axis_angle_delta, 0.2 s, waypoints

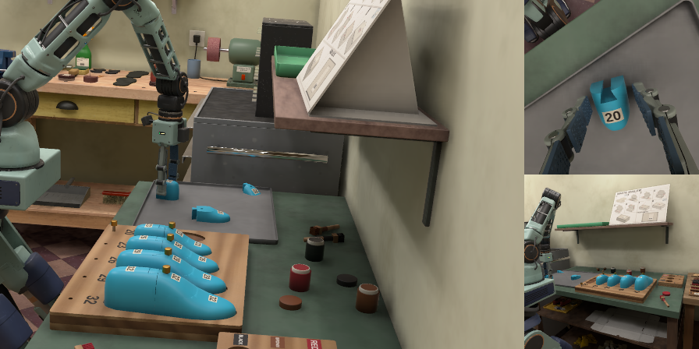R 365 255 41, 0 0 -100, 29 96 0, 57. Base. Camera 593 -1533 573, 2 97 -26, 100 0 8

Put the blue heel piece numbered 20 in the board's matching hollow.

position: 0.0 0.0 -0.5; rotation: 0.00 0.00 -1.00 0.5; gripper: 1.7
base: 0.0 0.0 0.0
